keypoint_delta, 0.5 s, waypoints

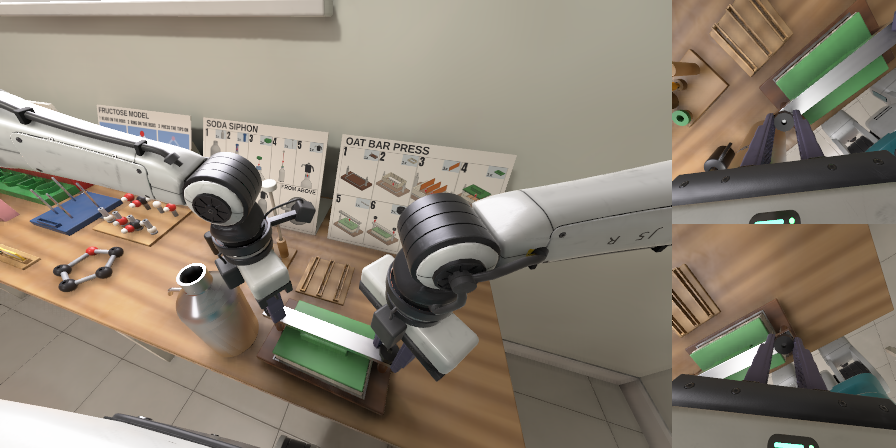R 85 392 123, 0 100 0, 55 0 -83, 30. L -116 393 199, 0 100 0, 62 0 -78, 30. Base. Head 12 43. Camera 502, 0 68 73, 100 0 0

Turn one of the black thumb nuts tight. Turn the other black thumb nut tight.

R500500500547500492454500507 L499500500453499503547499497 B499500500
